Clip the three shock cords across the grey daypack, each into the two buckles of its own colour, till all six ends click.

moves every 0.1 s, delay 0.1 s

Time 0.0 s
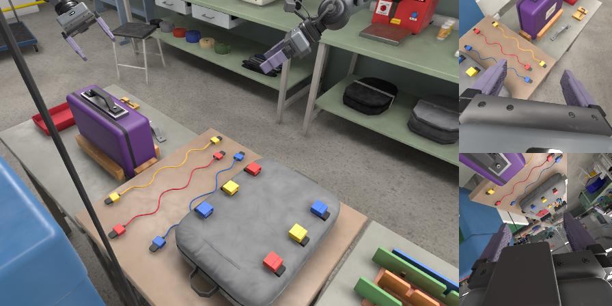C542 R402600478561564454577465553094e368535581 L527602460425566506519513597094e584480446

hold
B501503503
B503509510
B507518519
B510528529
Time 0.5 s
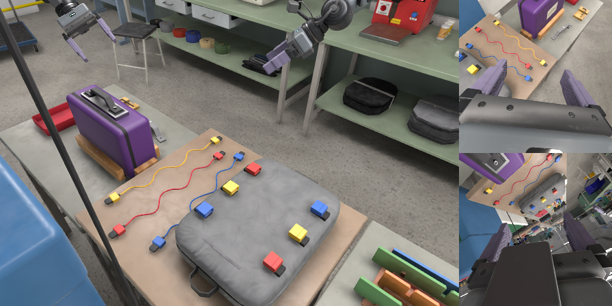C542 R404600474562564455576465554094e369535578 L530602459425566504517513598094e586480446

B513537537
B515545545
B517551552
B518556558
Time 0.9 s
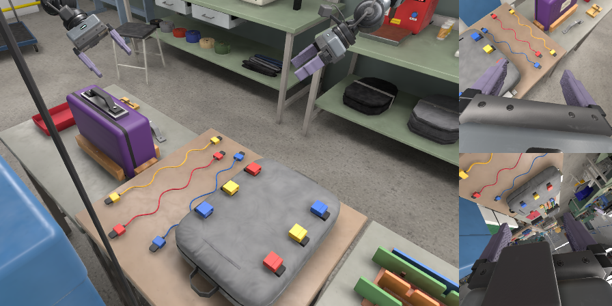C542 R421599453566564461570465562094e376535551 L547602450425566496507513599094e606480443

B519560561
B520563564
B520564565
B520564565
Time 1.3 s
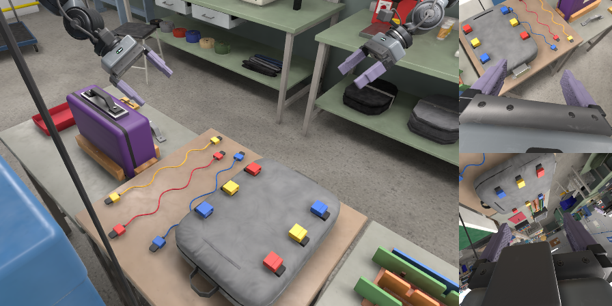C542 R462599415573564476556465575094e394535507 L586602439427566481486513598094e640480444

B519562563
B518558560
B517553555
B516548550
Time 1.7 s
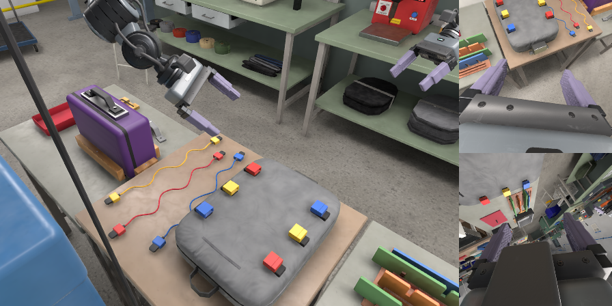C542 R505599389576564491540465584094e421535466 L622602436432566467468513594094e675480452

B514542543
B511534535
B508524525
B506515516
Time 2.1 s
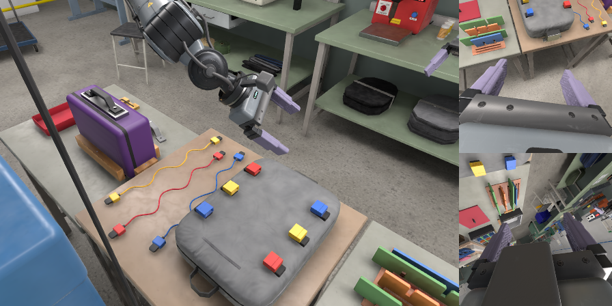C542 R536599377577564500530465589094e445535441 L646602438437566459456513589094e698480461

B503506507
hold
hold
hold
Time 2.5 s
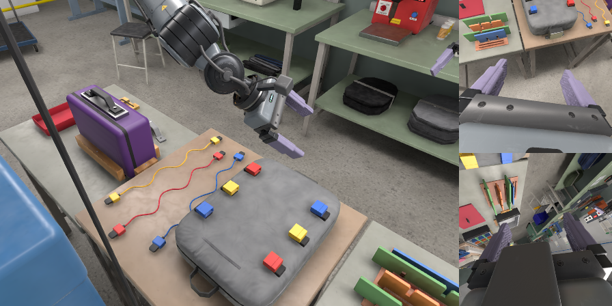C542 R540600376577564502528465589094e450535436 L649602439437566458454513588094e703480464

hold
hold
hold
R500503500e500503500 L500503500e500503500
R500510500e500510500 L500510500e500510500
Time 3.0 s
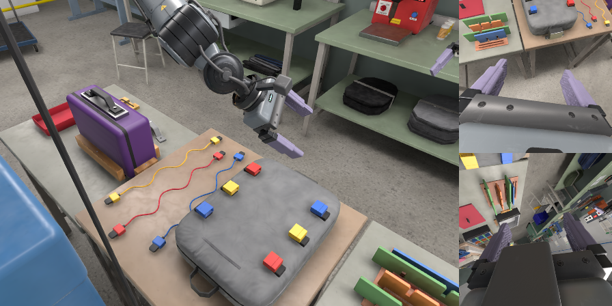C542 R540600376577564501528465589094e450535436 L649602439437566458454513588094e703480463

R500517500e500517500 L500517500e500517500
R500522500e500521500 L500522500e500522501
R500526500e501523500 L500526500e501526504
R500525500e501523500 L500525500e501525503
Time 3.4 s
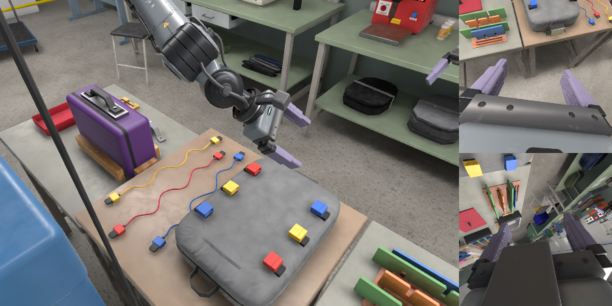C542 R540608375577564502528465589094e450541436 L649610439437566458454513588094e703487464

R500523500e501522500 L500523500e500523501
R500520499e500520500 L500521500e500521500
R500520500e499520500 L500519500e500520499
R499520500e499521500 L500520500e500520499
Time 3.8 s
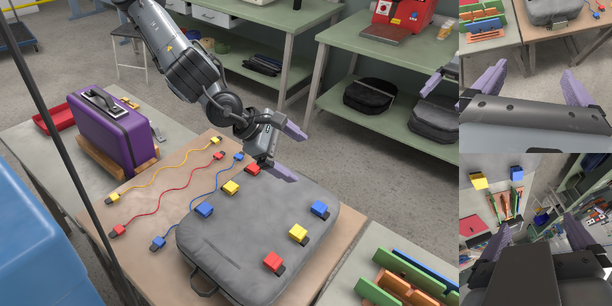C542 R540618375577564502528465589094e451551436 L649621439437566458454513588094e703498465

R499521500e500521501 L500521500e500521500
R500520500e500520500 L499520500e500520500
R501520500e500520500 L500519500e500519499
R500517500e499520500 L500517500e499517497
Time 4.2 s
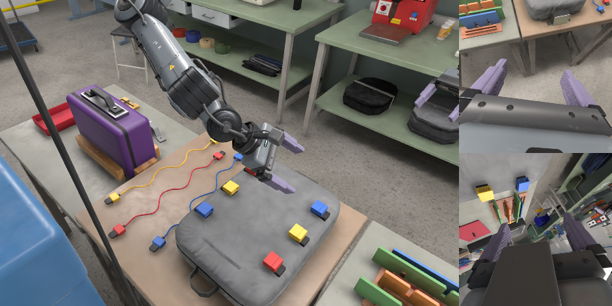C542 R540627376577564502528465589094e450560436 L649630439437566458454513588094e703507465

R500511500e498516500 L500512500e499512495
hold
hold
hold
